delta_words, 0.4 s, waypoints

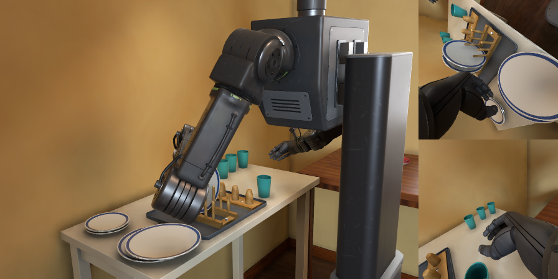R 241 424 1502, -82 57 8, 10 0 100, 18, tips 12 24 104, 18 55 105, 4 55 105, -11 55 102, -23 57 92. L -136 407 1079, -68 72 -8, -31 -39 -87, 18, tips 12 -24 104, 18 -54 105, 4 -55 105, -10 -55 102, -23 -57 92. Base. Camera 1386, -1 23 97, 100 3 0

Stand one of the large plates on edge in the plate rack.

R right 0 open 1t500500500m500499499l500500500 L right 72 down 37 near 12 tipnear 21 cw 27 tipleft 3 open 1t500500500i500500500m500500500r500499500l500500500 B500500500
